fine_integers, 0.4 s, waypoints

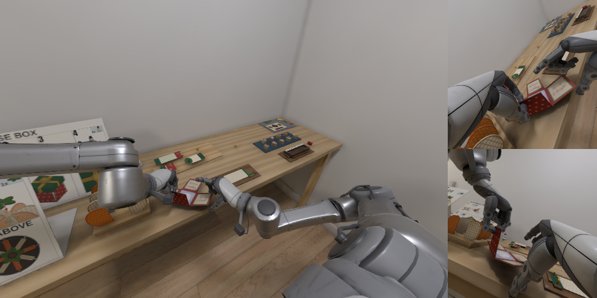R 483 -164 57, 59 48 -65, 72 3 69, 74, tips 9 -10 133, 16 112 134, 7 47 80, -11 44 71. L 518 -61 84, 11 -9 -99, -81 57 -14, 0, tips 19 -45 122, 20 -57 123, 7 -48 68, -11 -47 60. Base. Camera 131 -46 513, 72 -41 -56, -50 -87 0
48305,-16435,5735,16708,21107,12195,7401,870,-1044,13292,1609,11239,13385,709,4715,7986,-1099,4351,7107,51845,-6109,8391,-14166,27366,-1975,0,1875,-4486,12183,2039,-5702,12345,654,-4805,6801,-1080,-4699,6008,0,0,0

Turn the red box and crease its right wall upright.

49268,-16214,5862,16713,21110,12180,7361,811,-1008,13308,1611,11241,13384,707,4711,7990,-1098,4351,7115,51852,-6146,6371,-14163,27371,-1977,4,1956,-5539,11716,2173,-4654,11777,653,-4741,6838,-1079,-4706,6007,1,-7,-1
